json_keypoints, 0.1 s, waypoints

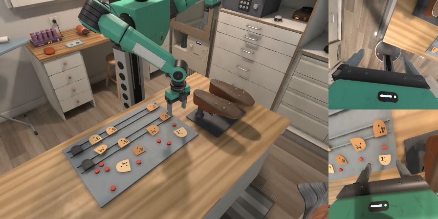R 571 -372 141, 0 0 -100, 25 97 0, 74. L 414 186 372, 1 0 -100, 0 -100 0, 110. Base. Camera 985 -1010 797, -46 60 -65, 79 61 0
{"right": {"points": [571.0, -371.8, 261.2, 559.1, -417.5, 141.3, 582.8, -326.5, 141.1]}, "left": {"points": [413.4, 186.4, 491.9, 414.2, 121.3, 371.9, 414.1, 251.3, 371.8]}, "base": [0.0, 0.0, 0.000]}

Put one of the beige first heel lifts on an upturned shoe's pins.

{"right": {"points": [602.3, -376.4, 182.3, 589.0, -420.9, 62.0, 617.4, -331.3, 62.5]}, "left": {"points": [414.3, 185.7, 492.0, 414.6, 121.0, 371.8, 414.4, 251.0, 372.1]}, "base": [0.2, -0.1, 0.001]}
